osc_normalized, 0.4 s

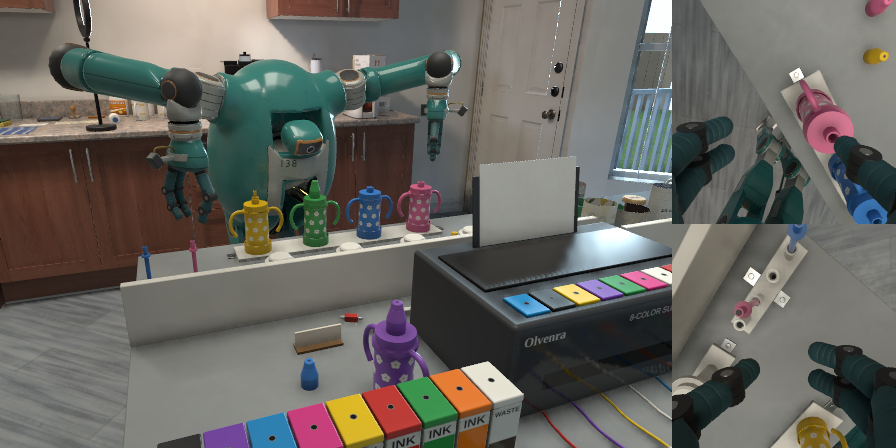R 409 -403 192, -1 -2 -100, -90 -43 1, 36, tips 0 -27 146, 12 26 147, -12 26 147. L 349 313 222, 1 0 -100, 69 -73 1, 75, tips 0 47 145, 12 -46 147, -12 -45 147. Base. Camera 1288 -659 491, -78 53 -35, 56 83 0

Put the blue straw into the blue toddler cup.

[0.146, -0.473, -0.020, 0.028, -0.003, 0.015, 0.43, 0.000, 0.000, 0.000, 0.000, 0.000, 0.000, 0.000, 0.000, 0.000, 0.000, 0.000, 0.000, 0.000, 0.000, 0.000, -0.20, 0.000, 0.000, 0.000, 0.000, 0.000, 0.000, 0.000, 0.000, 0.000, 0.000, 0.000, 0.000]
